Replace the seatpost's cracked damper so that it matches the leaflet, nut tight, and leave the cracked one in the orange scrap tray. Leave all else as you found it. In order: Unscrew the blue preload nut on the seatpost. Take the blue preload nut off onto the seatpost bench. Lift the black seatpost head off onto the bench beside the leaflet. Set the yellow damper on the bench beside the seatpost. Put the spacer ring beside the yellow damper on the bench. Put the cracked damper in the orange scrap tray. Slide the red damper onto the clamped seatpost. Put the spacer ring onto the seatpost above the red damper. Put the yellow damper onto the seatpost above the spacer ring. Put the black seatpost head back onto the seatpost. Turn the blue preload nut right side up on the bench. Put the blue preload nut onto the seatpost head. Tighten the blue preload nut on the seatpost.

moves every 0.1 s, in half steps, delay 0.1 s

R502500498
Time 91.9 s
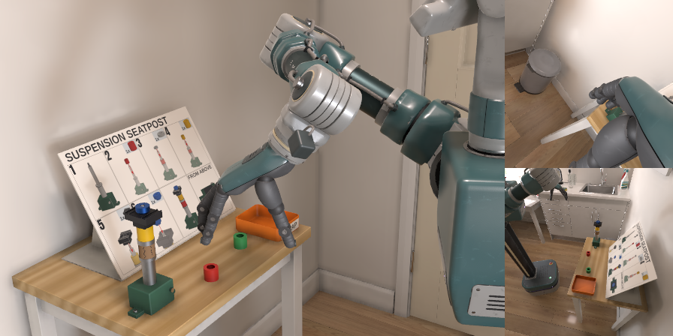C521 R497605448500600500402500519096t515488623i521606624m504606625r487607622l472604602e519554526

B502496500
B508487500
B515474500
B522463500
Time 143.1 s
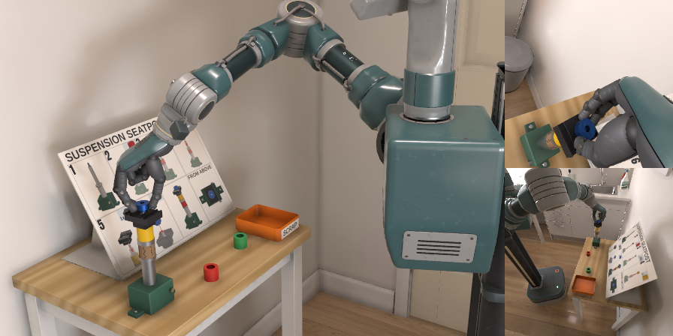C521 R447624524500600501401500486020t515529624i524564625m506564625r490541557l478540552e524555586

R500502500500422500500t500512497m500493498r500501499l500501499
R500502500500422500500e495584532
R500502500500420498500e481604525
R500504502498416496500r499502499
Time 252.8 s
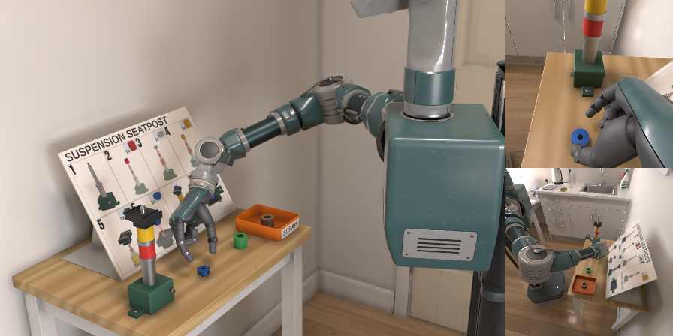C521 R469666552529587459418500443024t515519624i515574625m507544574r490541566l479539560e549599608

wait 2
Rt500499500i500502500m499500501
Rt499493501i501510501m499501511
Rt499482502i504520502m498510532
Rt500474499i507525499m499539546
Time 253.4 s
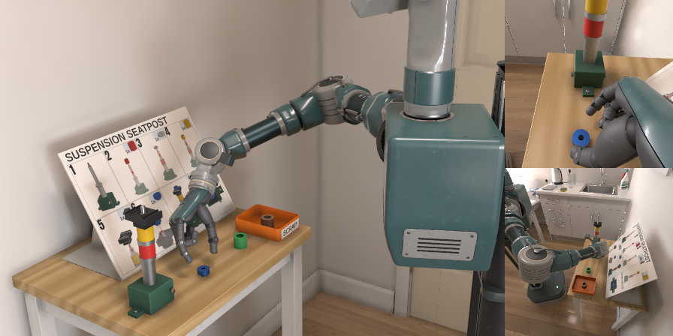C521 R469665552529587459418500443032t515515625i515581626m506543582r490541566l479539560e549599608

Rt501477497i506520497m501560536
Ri505510497m502544517
Rm502527502
hold
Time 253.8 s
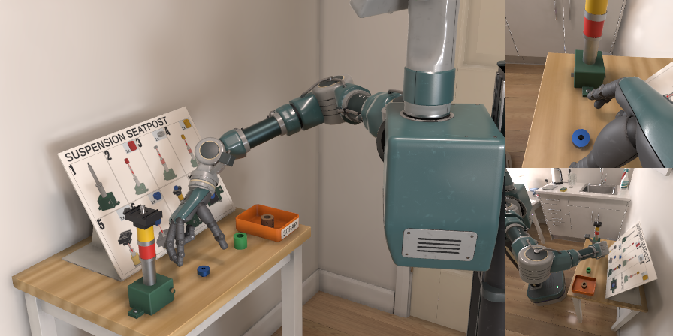C521 R469665552529587459418500443096t515489623i523603625m506599626r490541566l479539560e549599608

hold
hold
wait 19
R502498496510492508500t499509502i500499500m500497500
R502498494517484517500t499514502i500494500m500491500
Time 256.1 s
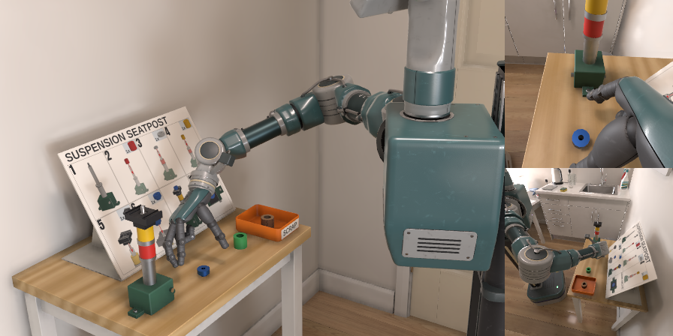C521 R469665552529587459418500443096t516488623i523602626m507607625r490541566l479539560e549599608

R502496492521482521500t500516501i500492499m500488500
R502498494521482521500t500511500m500488500
R504498494519482519500t500509499i501492499m500488500
R504498494519480519500t500511500i501489500m500488500e498488500
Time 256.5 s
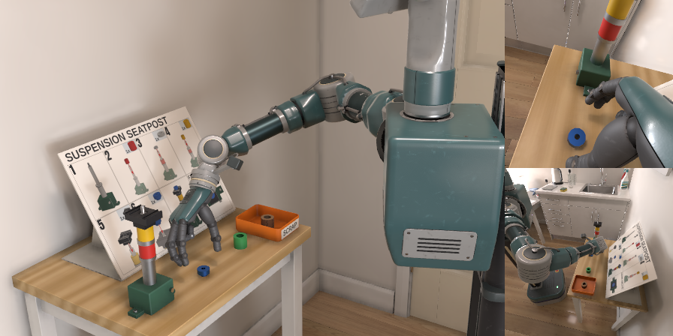C521 R469666552520595475426498433073t515505625i523592625m507594625r490541566l479539560e549598608

R502498494521480519500t500513500i500487500m500488500
R502498494521482521500i500488500m500488500
R504498492519482521500t500502500i500495500m500495500
R504498494519482519500t500502500i500496500m500495500
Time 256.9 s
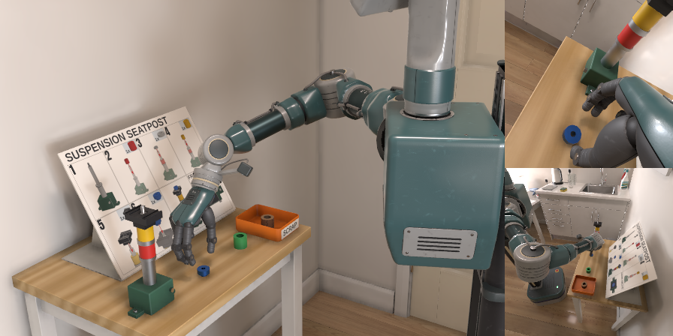C521 R469666552508599491436498423045t515518625i524578625m506579626r490541566l479539560e550596608

R504500496512488511500t500502500
R502500496504496504500t500501500
Rt500503500i500498500m500498500
R502498498t500500499i500499500m500500499
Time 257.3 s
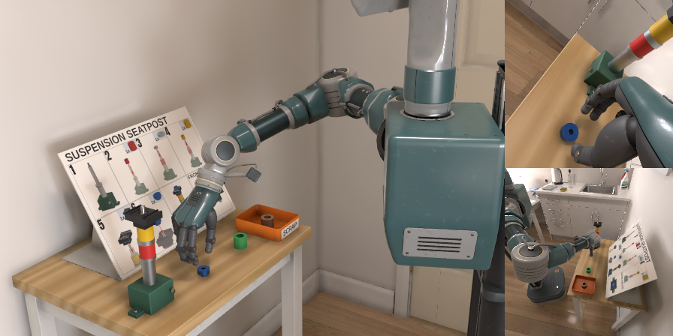C521 R469666552500600500443500418039t515520625i524574625m506574625r490541566l479539560e551595608

Rt500499500m500501500
Rt500499500m500501500
R502510496
R506528494
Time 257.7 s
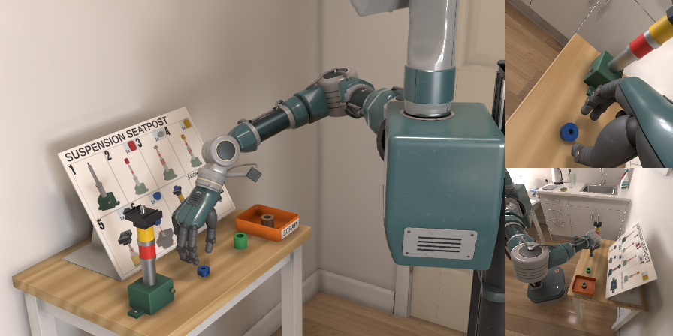C521 R469666552500600500443500418039t515520624i524573625m506574625r490541566l479539560e551595608

R508540494
R506540496
R502530496
hold
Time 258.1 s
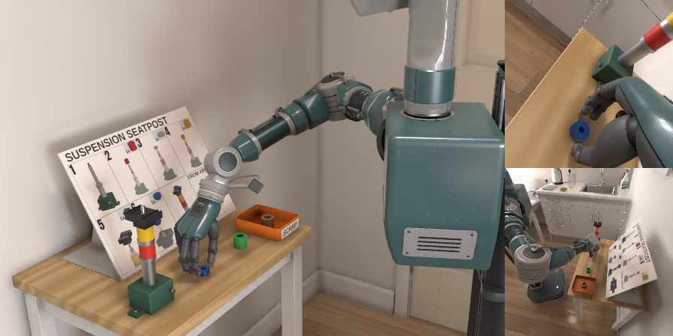C521 R470673551500600500443500418039t515520624i524573625m506574625r490541566l479539560e550598608

hold
R502498498
Rt500505500i500495500m500495500
hold
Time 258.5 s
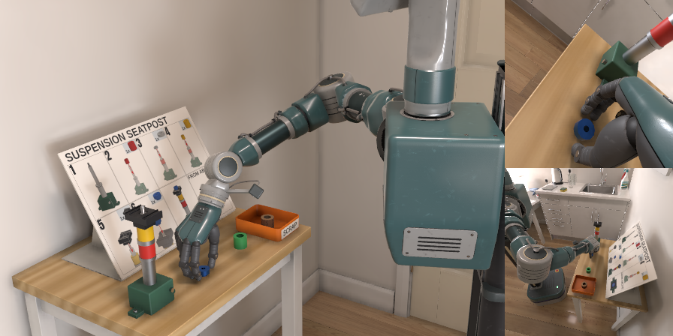C521 R470675551500600500443500418039t515520624i524573625m506574625r490541566l479539560e549598608

Rt500505500i500495500m500495500
Rt500504500i500495500m500495500
Rt500504500i500495500m500495500
Rt500504500i500495500m500495500
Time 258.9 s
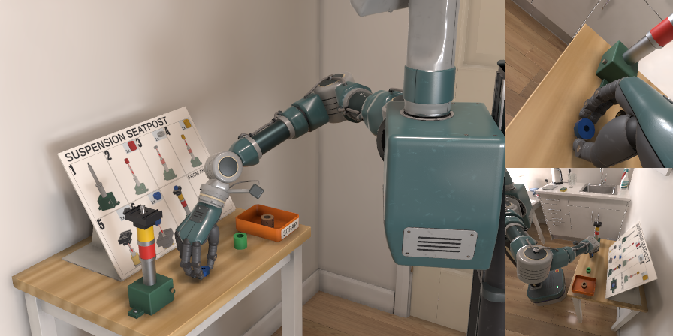C521 R470675551500600500443500418025t515526624i524566625m506567625r490541566l479539560e549598608

Rt500499500i500499500m500495500
Rt500502500i500499500m500499500
Rt501508498i499497499m500498499r500500499l500500499
Rt501514497i499494499m500496498r500500497l501500497
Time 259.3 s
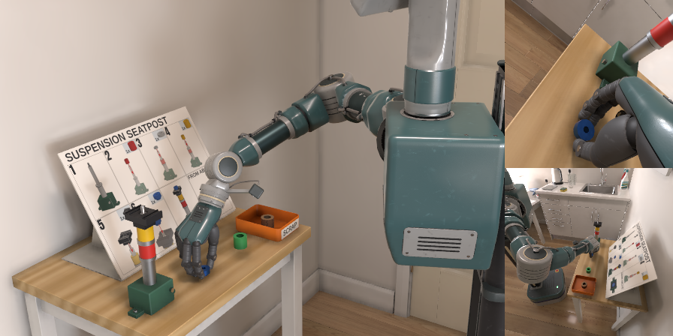C521 R470675551500600500443500418023t515526625i524564626m506564626r490541566l479539560e549598608

R500482498t501511497i499495498
R500454498t500511497i499493498m500495498r500500497l501501497
R500424498r500500497l501500497e510470504
R502402496m499494498l500500498e514466505
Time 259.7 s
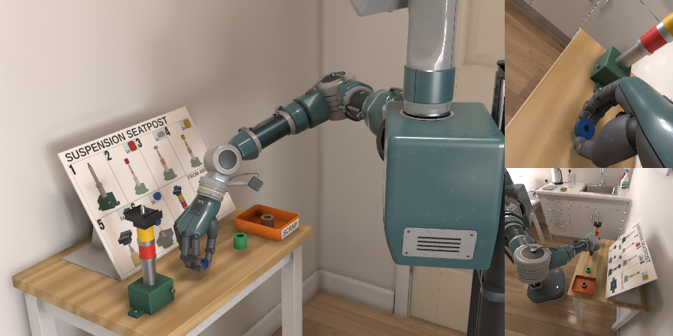C521 R470669551500600500443500418021t515528624i524564625m507564625r490541562l479539556e550597608

R498392494t501511497r500500497l500500498
R494390490t501512497l500500498
R489398485t501513497i499493498r500501497l500501498
R485410481l500501498
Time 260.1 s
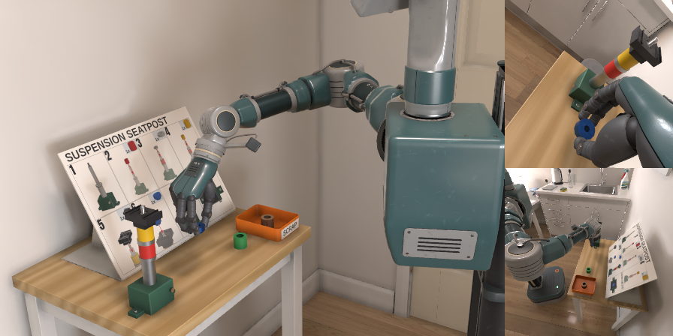C521 R469646550499600500443500418020t515528624i524564625m506564625r490540559l479539553e553591609

R485430481500492498500t501514496m500494497r500501498
R487450481500478498500r500501498l500501499
R487466483500466500500i499492498m500493497e465484488
R487472481500462500500t501514496r499501499l500501499e461486486
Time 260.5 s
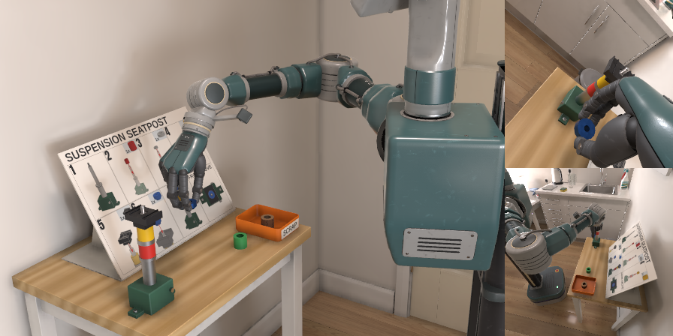C521 R466633546500600500452500412020t515529624i524564625m506564625r490542557l478541551e548587608

R487472481500462500500
R487474479500464500500
R485476479500464500500
R485478479500464500500
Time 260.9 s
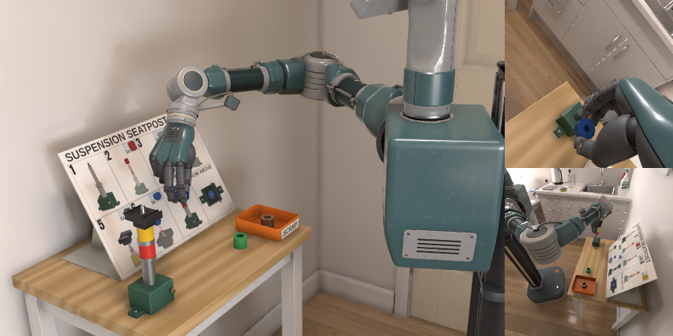C521 R463627543500600500478500402020t515529624i524563625m506564625r490542556l478541551e538585604

R483480477500464500500
R483482475502464500500
R481482475502462500500
R481484475500462500500e446490463
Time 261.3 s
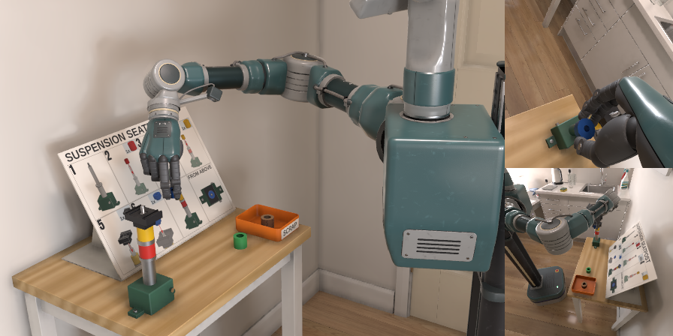C521 R459623539499600500505500400020t515529624i524563625m506564625r490542556l478541551e528584598

R481484475500464498500
R481484475502464500500
R481486473502464500500
R481486473500464500500
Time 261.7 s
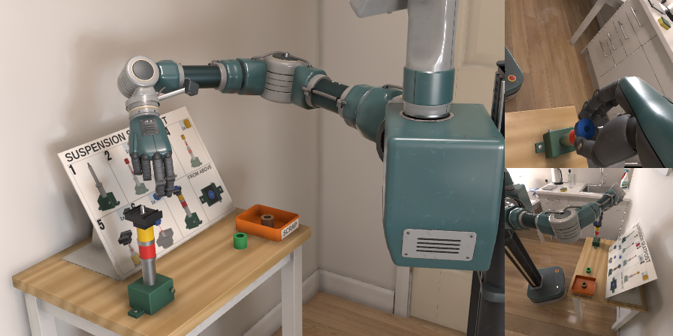C521 R454620534500600500532500405020t515529624i524563625m506564625r490542556l478541551e517582590

R481484475500464500500
R481484475500464500500
R481486473502462500500e459486444
R481490473502462500500
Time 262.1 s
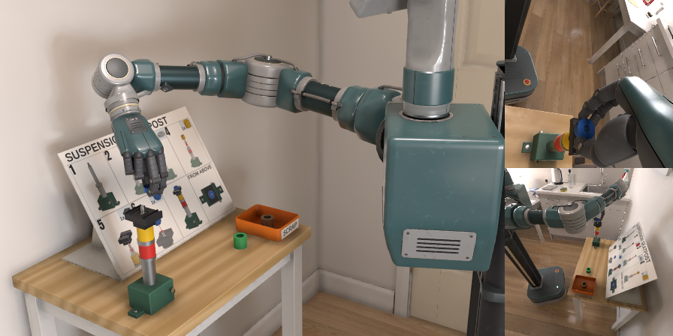C521 R450617529500600499557499418020t515529624i524563625m506564625r490542556l478541551e507581580

R483500475502470500500
R489520481500484500500
R494524490500486500500
R498512496500476500500
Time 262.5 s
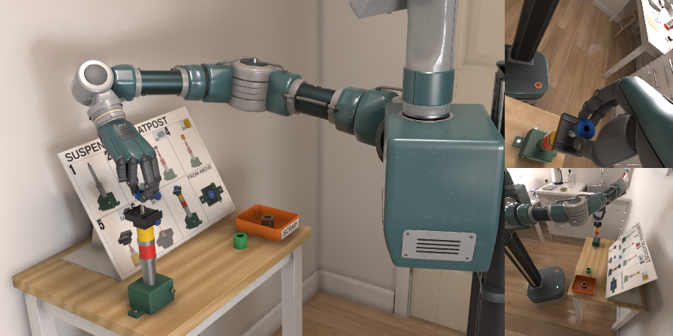C521 R446619524500600500571500430020t515529624i524563625m506564625r490542556l478541551e500580570

R502502496502460500500
R502500496502444500500e482466451
R502498496500442500500e485436445
R502494498500452502500e492434452
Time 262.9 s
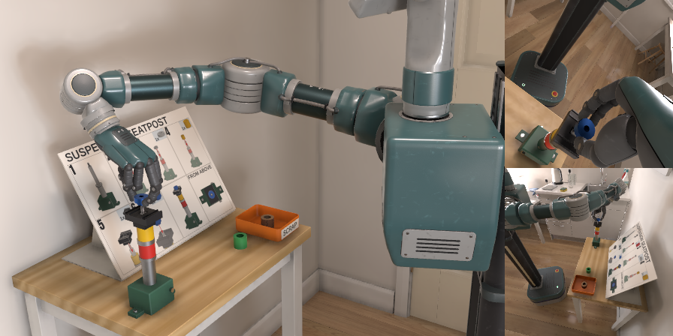C521 R446620524500600500590500456020t515529624i524563625m506564625r490542556l478541551e496579563

R502496500502468500500e496460462
R502498502502486500500
hold
hold
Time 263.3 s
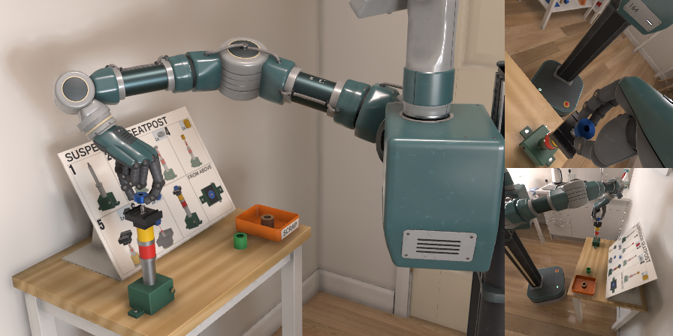C521 R446620524500600500597500475020t515529624i524563625m506564625r490542556l478541551e495569556

R502498496500500500500
hold
hold
R502502498
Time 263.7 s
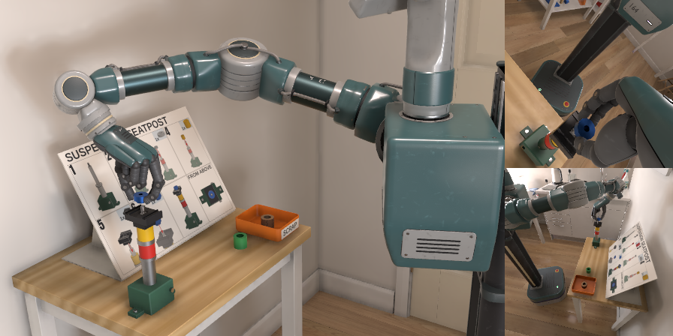C521 R446620524500600500597500475020t515529624i524563625m506564625r490542556l478541551e495569556

R502506498
R504508496
R504508496
R502508496
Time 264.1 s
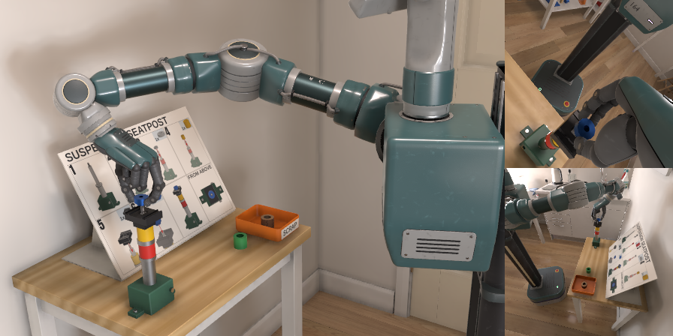C521 R446621524500600500597500475020t515529624i524563625m506564625r490542556l478541551e495570556

R502508498
R502508498i498491497m500494498r500501500
R502510498
R502508498
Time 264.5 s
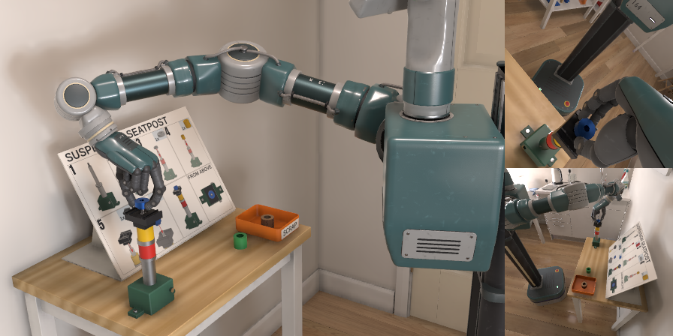C521 R446623524500600500597500475020t515529624i524563625m506564625r490543556l478541551e495570557

R502508498
Re496500494
R500502498
R502500498
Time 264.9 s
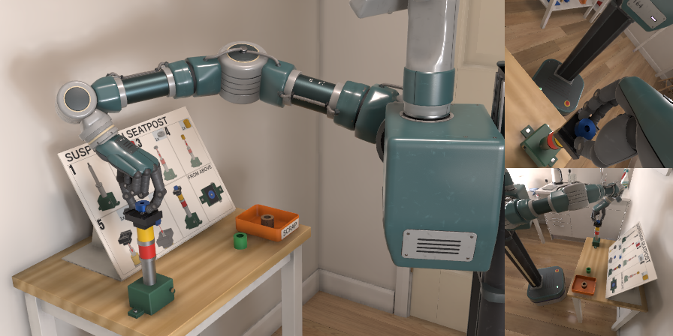C521 R446624524500600500597500474020t515529624i524563625m506564625r490543556l478541551e495571557

hold
hold
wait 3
R500500498500516500500
R498502498500536500500
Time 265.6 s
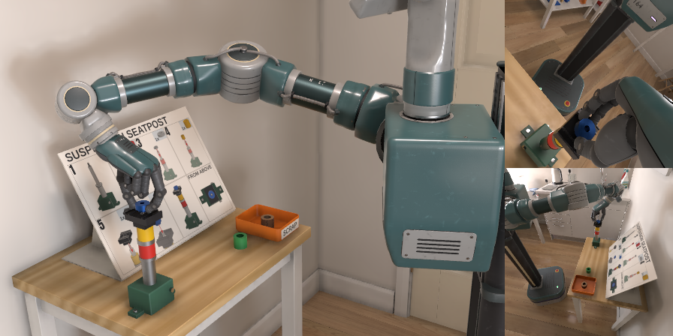C521 R446624524500600500596500473020t515529624i524563625m506564625r490543556l478541551e495570557

R498504498500566502500
R498504498500594502500
R498504498500610502500
R498504498500612502500
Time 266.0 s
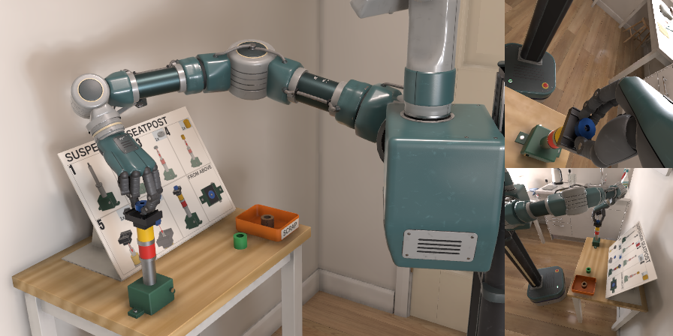C521 R446624524500600500569500428020t514529624i524564625m506564625r490543556l478541551e499571566

R498504500500612502500
R498504500498614504500e576478578
R498504500498614504500
R498502500500610504500e570448539
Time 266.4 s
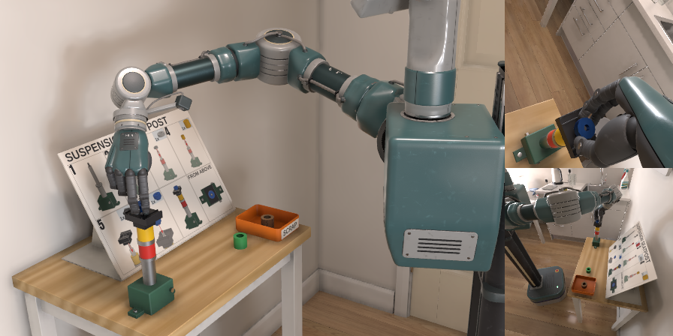C521 R446624524500600501494501400020t515529624i524564625m506564625r490543556l478541551e513569584

R498502502500602502500
R498500500500592502500e543414488
R498500500500580504500
R498500500500566504500e519400441
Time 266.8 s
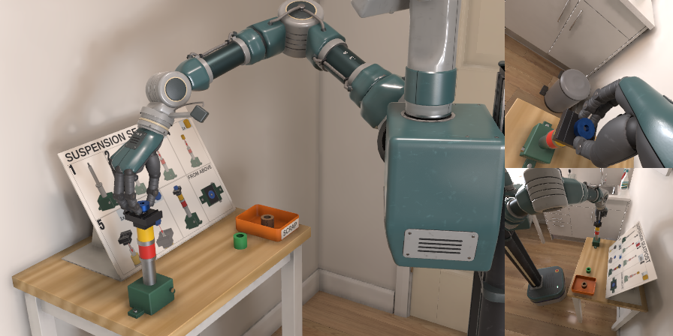C521 R446624524501600500430501428020t516528624i524564625m506563625r490543556l478541551e525555587

R498498502500558502500e511412430
R498498502500554502500
R498498502500552502500
R500498502500556500500
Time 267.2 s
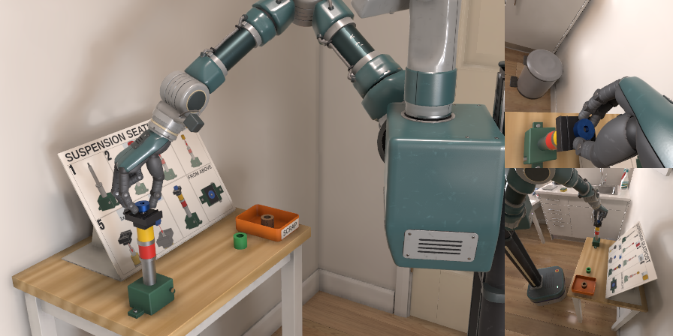C521 R446625524501600500407500463020t516527624i524563625m506562625r490543556l478541551e528537574

R500498502502562500500
R498498500502566502500e485486467
R498498500502578502500t499515496i499492498m500496499e471510483
R498498500500596502500e452532490
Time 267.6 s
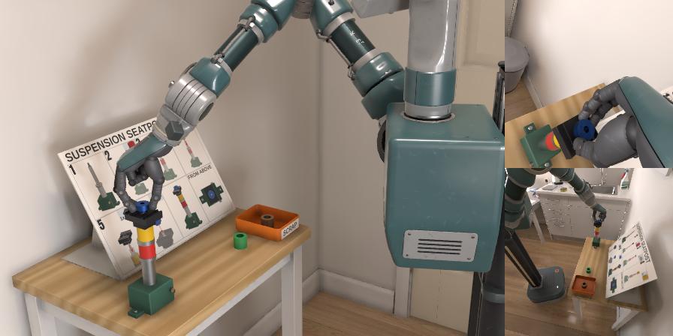C521 R446625524501600499401501516020t515527624i524562625m506562625r490543556l478541551e525533567

R498498500502608502500e437548485
R498498500502612502500e425564483
R500500500502612500500e428556465
R500498502500612500500t504516496i499495498
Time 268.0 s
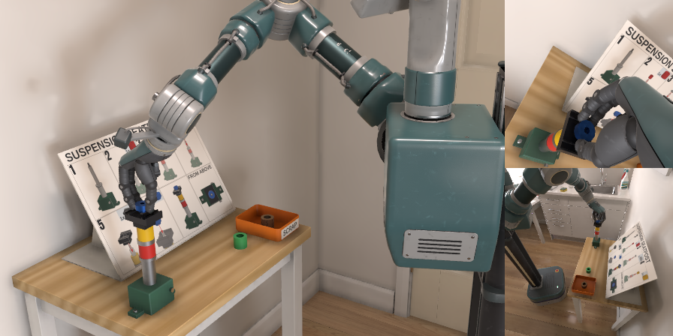C521 R446625524500600499434501576020t512527624i524561625m506562625r490543556l478541551e515542564

R502498500502614500500e445534437
R502498498502614500500e446546447
R500500498502612500500t505517496
R502500500500612502500t505516496m500495498e464534452
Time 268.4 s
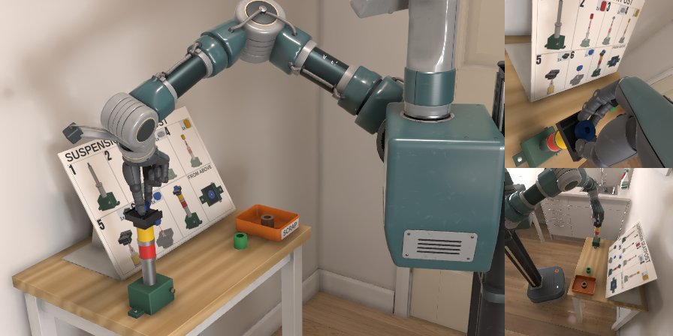C521 R446625524500600499511501599020t512527624i524561625m506563625r490543556l478541551e503550553

R502498498500592502500t503508499i499498500m500497499
R500498498502558500500t500499500i500499500m500499500
R500498498502528500500t500498500i500500499m500501500
R502500498500512500500t501498500i500501500
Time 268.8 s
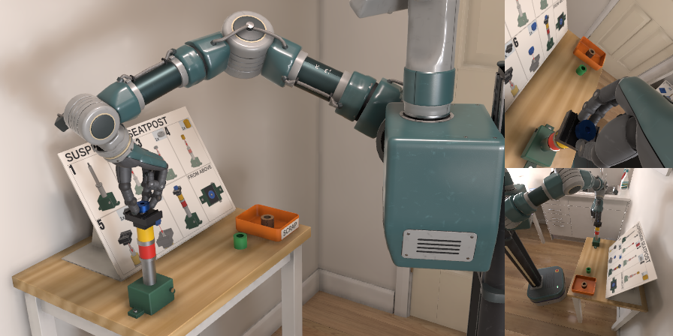C521 R446625524500600500562500579022t511526624i524562625m506565626r490543556l478541551e497556546

Rt501498500i500502500m500502500
R502498496500500500500t500497500i500504500m500503500
Rt501495500i500507500m500506499r500500503l500499501
Rt502498500r500498506l501498505
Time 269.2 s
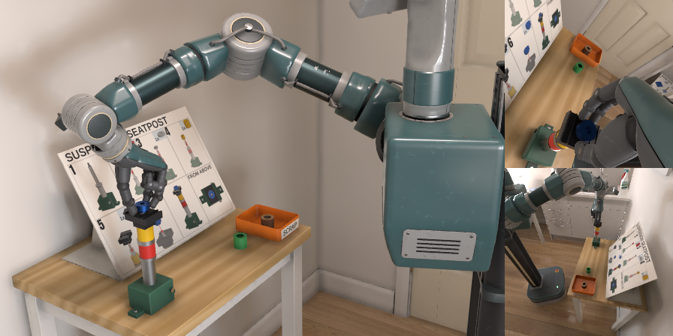C521 R446625524500600500564500577028t512523624i524566625m506568626r490543556l478541551e497556546

Rt503500500m500503500r500499503l500499504
R502498498500492500500i500502500r500498505l500500504
R500496498500480500500r500499504l501499504
R500496498500450500500r500499504l501499504e512480507
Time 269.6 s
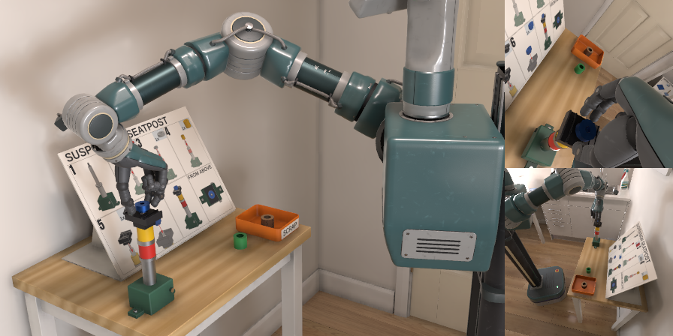C521 R446625524500600499561500580034t515522624i524571625m506572626r490541562l478540556e497556546

R502498498502416500500
R504498498502396500500r500500502
R502498498500392498500r500500501e536470550
R500500498500392498500
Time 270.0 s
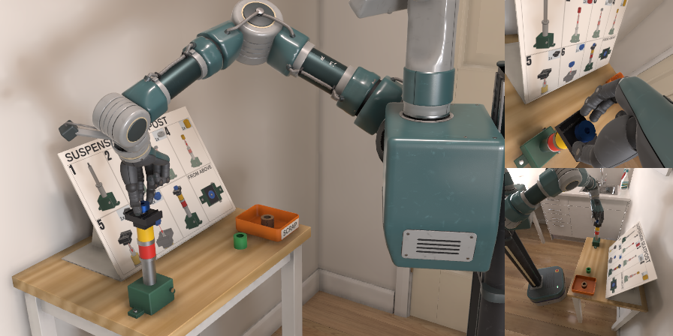C521 R446624524500600500503500600034t515522624i524571625m506572626r490540566l479539559e502550551

R500500496500392500500
R502500496500390500500e550496578
R504498498500390500500
R504498498500392500500
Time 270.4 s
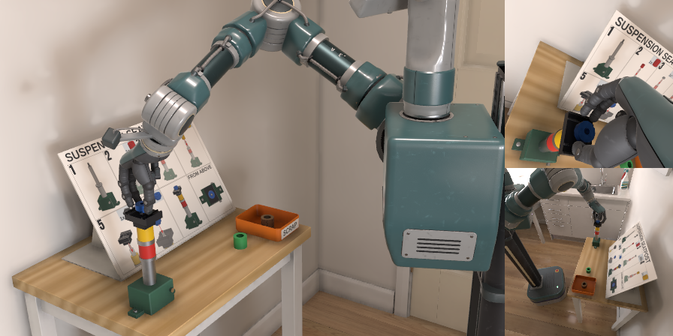C521 R446625524501600500429501571034t515522624i524571625m506572626r490540566l479539559e511547566

R502500498500392500500e554532585
R500502500500398500500
R500502500500408500500
R500502500500414500500
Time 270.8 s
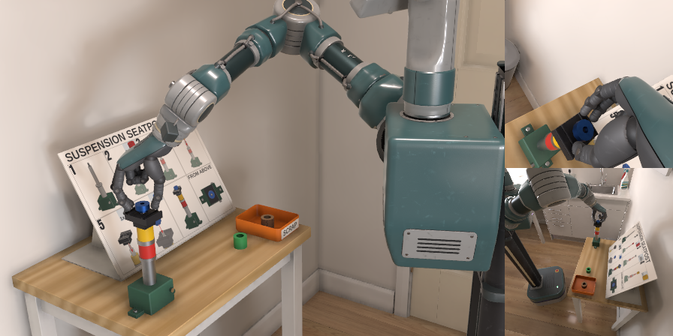C521 R446624524500600500400500501034t515522624i524571625m506572626r490540566l479539559e522552583

R500500498500420500500
R500500498500424500500
R500502500500424498500
R500502500500422498500
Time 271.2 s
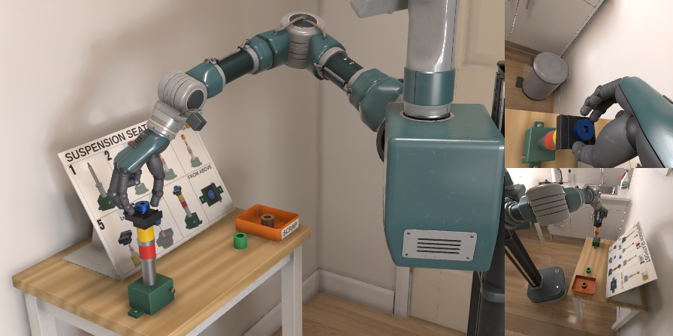C521 R446624524500600501416500446034t515522624i524571625m506572626r490540566l479539559e526562592

R502502498500420500500
R502500498500414500500
R502500496500404500500e449546474
R500500496500396500500
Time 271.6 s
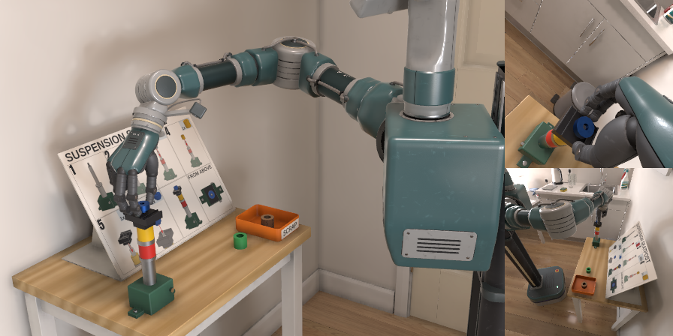C521 R446624524500600500463500407034t515522624i524571625m506572626r490540566l479539559e522574593

R502500496502392500500
R502500496502390498500e425518424
R502498496502390498500
R502498496502390500500e432502409
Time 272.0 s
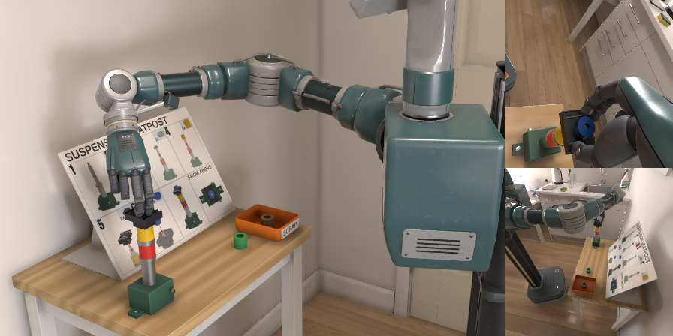C521 R446624524500600500540500408034t515522624i524571625m506572626r490540566l479539559e508580581

R504498498502390500500
R504498498502402500500t500501500m500499500e456484418
R502498498504422500500t501506499i499498500m500497499r500500499e471458429
R502496500504448500500t500502500i500499500m500498500r500499500e484452447
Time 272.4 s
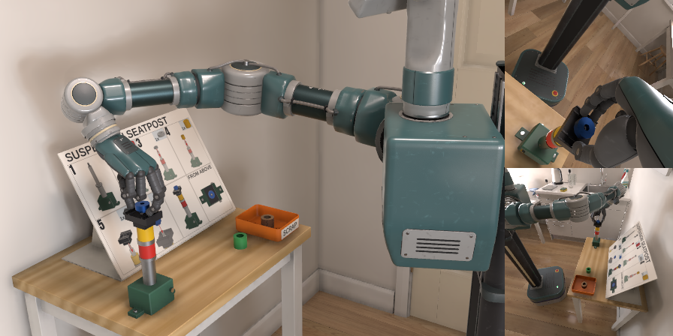C521 R446625524500600498591499459033t515523624i524571625m506571626r490540566l479539559e496580564

R502496500t500503500i500499500m500498500r500499500
Rt500507499i500497500m500496499r500500498l500501499
R500500500502500500500t500499500i500499500m501500500r500501500l500500501
Rt500502500i500496500m500496500
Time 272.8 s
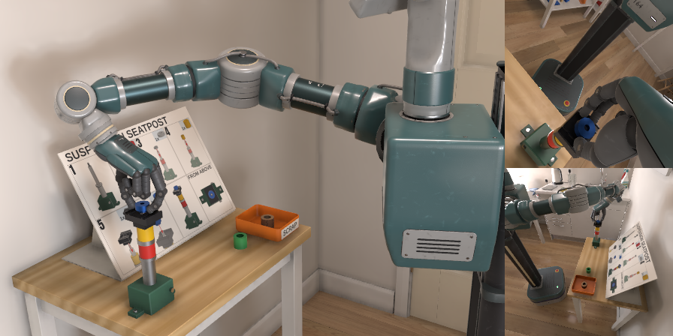C521 R446624524500600499597500474025t515529624i524569625m506568625r490540565l478539559e495573558

Rt500497500i500496500m500501500r500500501
Rt500498500i500496500
Rt500501500i499500500m500498500l501500499
R502500498t501508499i499498499m500495499r500500498l501500498
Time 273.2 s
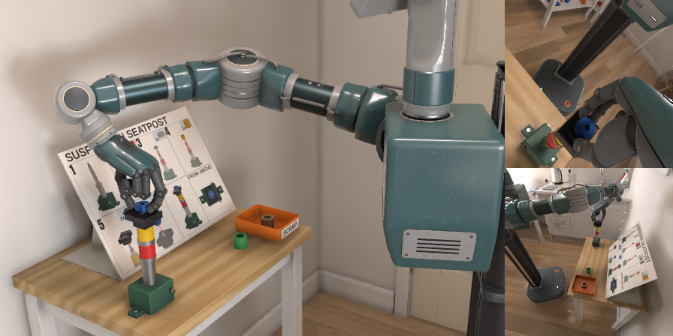C521 R446624524500600500597500475026t515526624i524567625m506568625r490540566l478539560e495573557

Rt501513497i499495498m500493498r500500497l501500497
Rt501512497i499494499m500493498r500500497
Rt501512497i499494499m500493498r500500497l501500497
R502498498500512500500r500500497
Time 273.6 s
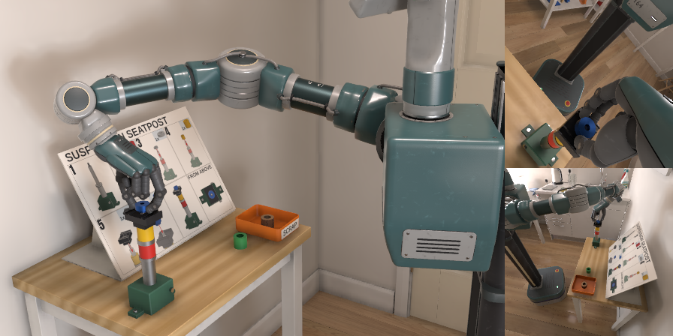C521 R446624524500600500597500475021t516530624i523566625m506566625r490540562l479539557e495573557

R502500498500534502500r500500497l501500498
R502502498500562502500r500500497l500500498e518500541
R502500498500588502500
R500502498500604502500t501511497r500501497l500501498e550494580
